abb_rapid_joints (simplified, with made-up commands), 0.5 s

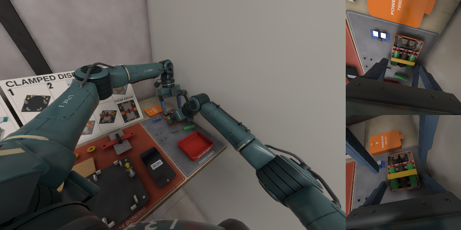R joints 69 -14 -62 54 55 -63 -3, 558 228 22, 30 57 -77, 88 -47 0, 94. L joints 101 35 -106 55 -61 90 -99, 575 261 63, -13 -24 -96, 89 -46 0, 87. Torso joints 313. Base. Head 25 36. Camera 109 38 395, 74 35 -58, 43 -90 0
T_ROB_R: MoveAbsJ [68.7,-14.4,-61.6,54.3,54.8,-62.8,-3.4], v10, fine, tool0;
T_ROB_R: g_MoveTo 94.2;
T_ROB_L: MoveAbsJ [101.3,34.5,-106.3,54.9,-61.0,90.0,-99.1], v10, fine, tool0;
T_ROB_L: g_MoveTo 87.2;
Set_torso [313.0];
Set_base [0.0,0.0,0.0];
Set_head [25.3,35.6];

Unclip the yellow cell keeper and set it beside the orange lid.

T_ROB_R: MoveAbsJ [68.8,-15.4,-61.8,52.6,54.2,-61.9,-3.0], v20, fine, tool0;
T_ROB_R: g_MoveTo 67.2;
T_ROB_L: MoveAbsJ [98.6,34.9,-106.5,56.8,-61.9,86.9,-98.9], v60, fine, tool0;
Set_base [-0.1,-0.1,0.0];
Set_head [25.2,35.5];
